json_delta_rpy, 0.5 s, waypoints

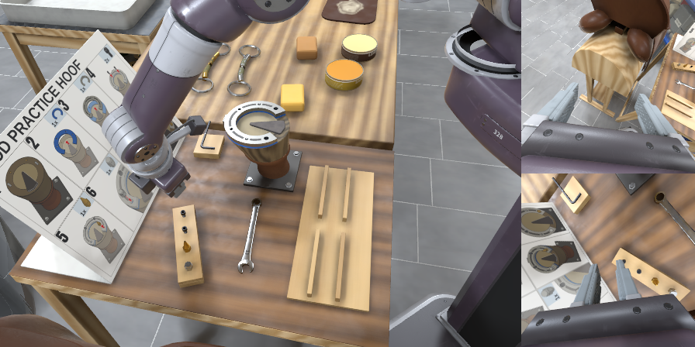R 496 -443 116, -19 -36 -92, -35 89 -28, 28. L 358 202 297, 69 -28 -67, -37 -93 0, 94. Base. Camera 590 100 699, -31 -60 -74, -86 51 -5

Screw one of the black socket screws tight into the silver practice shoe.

{"right": {"position": {"x": -4.9, "y": 9.5, "z": -39.1}, "rotation": {"roll": 18.9, "pitch": -9.7, "yaw": -36.6}}, "left": {"position": {"x": 0.0, "y": -0.4, "z": 0.0}}}
